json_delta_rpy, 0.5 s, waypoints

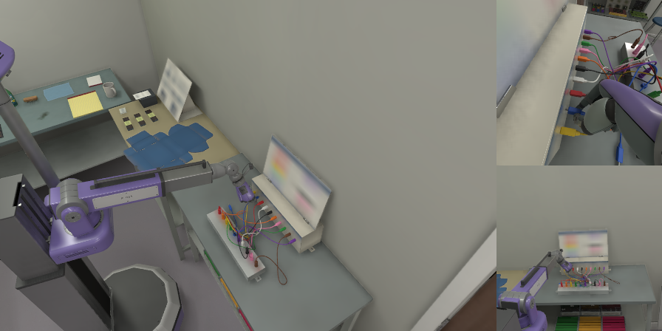R 816 10 76, 42 31 -85, 1 -94 -34, 0, tips 13 46 120, 15 65 123, 6 33 71, -8 29 64, -17 31 56. Base. Camera 467 -1046 1392, 21 68 -70, 95 -32 -3

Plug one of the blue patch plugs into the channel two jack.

{"arm": {"position": {"x": 11.9, "y": 4.0, "z": -0.1}, "rotation": {"roll": -0.5, "pitch": 1.6, "yaw": -4.6}, "thumb": {"thumb_x": 8.6, "thumb_y": 33.2, "thumb_z": -22.7}, "index": {"index_x": 8.0, "index_y": -39.8, "index_z": -18.4}, "middle": {"middle_x": 0.2, "middle_y": -0.3, "middle_z": -0.6}, "ring": {"ring_x": 0.1, "ring_y": 0.6, "ring_z": -1.0}, "little": {"little_x": 0.8, "little_y": 0.1, "little_z": 1.2}}, "base": {"forward": 0.1, "left": 0.0, "turn_left": 0.0}}
